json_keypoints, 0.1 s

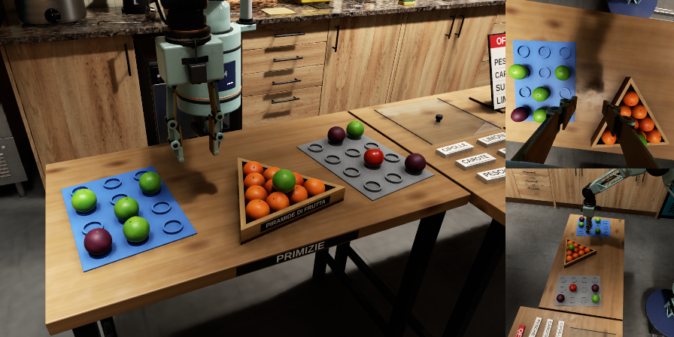R 813 -452 148, 1 1 -100, 18 98 1, 66. Base. Camera 1545 -789 591, -70 47 -53, 55 84 2
{"arm": {"points": [812.1, -453.2, 267.5, 805.8, -494.9, 147.2, 821.1, -409.8, 148.0]}, "base": [0.0, 0.0, 0.000]}

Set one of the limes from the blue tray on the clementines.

{"arm": {"points": [779.9, -488.5, 256.3, 772.8, -531.1, 136.3, 787.4, -445.9, 136.4]}, "base": [0.1, 0.2, 0.000]}
